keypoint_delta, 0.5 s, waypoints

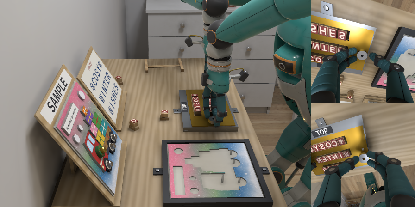R 166 494 1040, -1 100 -1, 19 1 98, 17, tips 0 -18 145, 12 16 146, -12 16 146. L 156 519 850, -1 100 0, 18 0 -98, 29, tips 0 24 145, 12 -22 147, -12 -23 147. Base. Camera 1408, 0 49 87, 100 1 0

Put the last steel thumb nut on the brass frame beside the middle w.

R501512499506500514499500486t500503499i500498500m500496499 L500500500500500504501500495t500499500i500501500m500500500 B500500500
